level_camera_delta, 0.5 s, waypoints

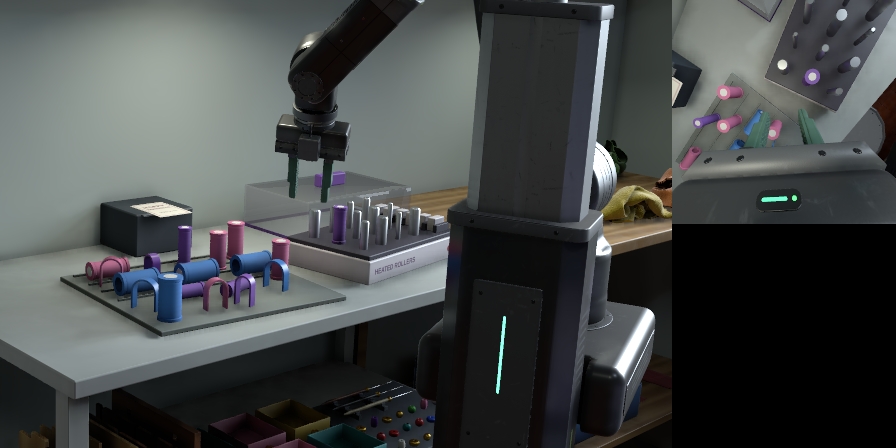R -22 370 1750, -2 96 29, 99 6 -13, 40. Base. Camera 514, 1 23 97, 100 -6 0

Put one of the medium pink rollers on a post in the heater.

R462543461497500495500 B500500500
